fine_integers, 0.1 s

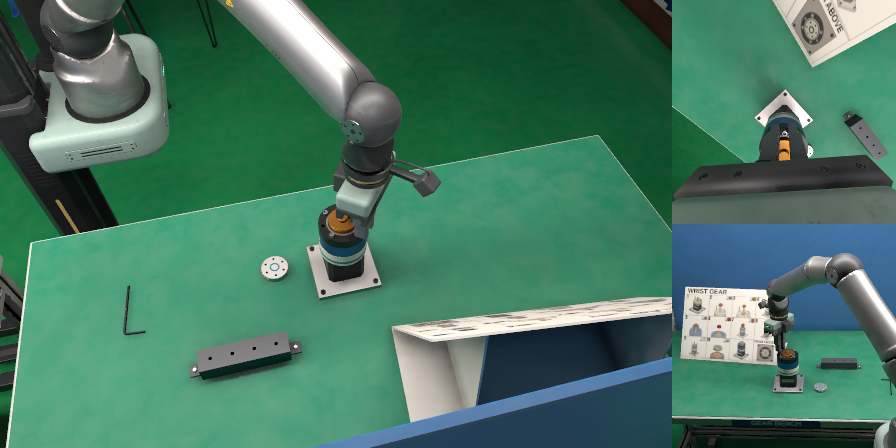R 442 -464 147, 0 1 -100, -60 -80 0, 12. Camera 291 -962 827, 13 60 -79, 97 -23 -2
44187,-46425,14738,-29751,9976,75,1196

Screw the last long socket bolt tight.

44307,-46239,14738,-31152,3846,85,1195
